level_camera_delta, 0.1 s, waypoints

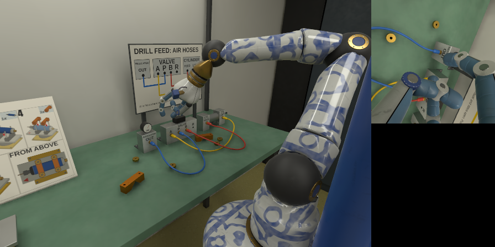R -56 225 648, -55 81 19, -42 -46 78, 35, tips 0 28 102, 21 12 147, -21 12 146. Base. Camera 1277, 0 36 93, 100 1 0

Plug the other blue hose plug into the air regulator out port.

done
